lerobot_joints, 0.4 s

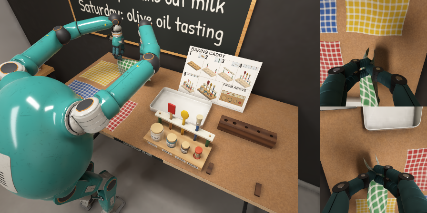R joints 115 38 -72 55 95 -98 -140, 627 -99 184, -1 0 -100, -100 -4 1, 0, tips 0 -5 141, 12 8 145, -12 8 145. L joints 116 39 -73 58 -84 98 46, 620 98 183, -1 0 -100, 100 3 -1, 0, tips 0 -6 141, 12 -15 144, -12 -15 145. Torso joints 420. Base. Camera -193 -669 828, 61 35 -71, 50 -87 0
{"right_j1.pos": 115.3, "right_j2.pos": 38.0, "right_j3.pos": -72.0, "right_j4.pos": 54.8, "right_j5.pos": 94.5, "right_j6.pos": -98.1, "right_j7.pos": -139.8, "right_grip.pos": 0, "right_thumb_x.pos": 0.0, "right_thumb_y.pos": -4.6, "right_thumb_z.pos": 141.5, "right_index_x.pos": 11.5, "right_index_y.pos": 8.1, "right_index_z.pos": 144.6, "right_middle_x.pos": -11.5, "right_middle_y.pos": 7.6, "right_middle_z.pos": 144.6, "left_j1.pos": 115.6, "left_j2.pos": 39.0, "left_j3.pos": -73.2, "left_j4.pos": 57.6, "left_j5.pos": -84.0, "left_j6.pos": 97.5, "left_j7.pos": 46.2, "left_grip.pos": 0, "left_thumb_x.pos": 0.0, "left_thumb_y.pos": -6.4, "left_thumb_z.pos": 140.7, "left_index_x.pos": 11.5, "left_index_y.pos": -14.8, "left_index_z.pos": 144.4, "left_middle_x.pos": -11.5, "left_middle_y.pos": -14.9, "left_middle_z.pos": 145.0, "t1.pos": 419.6, "forward.pos": 0.0, "left.pos": 0.0, "turn_left.pos": 0.0}

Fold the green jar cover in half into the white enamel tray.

{"right_j1.pos": 115.2, "right_j2.pos": 38.1, "right_j3.pos": -72.0, "right_j4.pos": 54.9, "right_j5.pos": 94.6, "right_j6.pos": -98.1, "right_j7.pos": -139.8, "right_grip.pos": 0, "right_thumb_x.pos": 0.0, "right_thumb_y.pos": 14.3, "right_thumb_z.pos": 129.8, "right_index_x.pos": 11.5, "right_index_y.pos": -9.3, "right_index_z.pos": 135.8, "right_middle_x.pos": -11.5, "right_middle_y.pos": -9.4, "right_middle_z.pos": 135.5, "left_j1.pos": 115.7, "left_j2.pos": 38.9, "left_j3.pos": -73.3, "left_j4.pos": 57.5, "left_j5.pos": -84.0, "left_j6.pos": 97.5, "left_j7.pos": 46.2, "left_grip.pos": 0, "left_thumb_x.pos": 0.0, "left_thumb_y.pos": -23.9, "left_thumb_z.pos": 128.3, "left_index_x.pos": 11.5, "left_index_y.pos": 0.5, "left_index_z.pos": 138.0, "left_middle_x.pos": -11.5, "left_middle_y.pos": 4.1, "left_middle_z.pos": 136.9, "t1.pos": 419.6, "forward.pos": 1.0, "left.pos": -28.6, "turn_left.pos": 0.0}
